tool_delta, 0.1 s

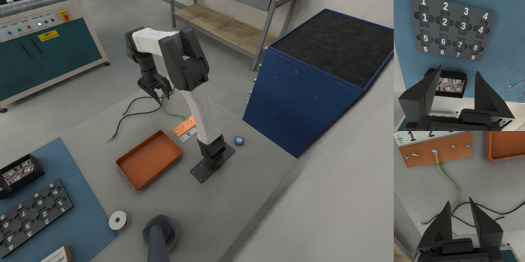R -141 537 534, 8 100 -5, -69 2 -72, 43. L -601 530 129, 3 100 -6, -74 -2 -67, 75. Camera 635, 0 82 57, 100 0 0

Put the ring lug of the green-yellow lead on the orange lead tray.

R528478518500499500488
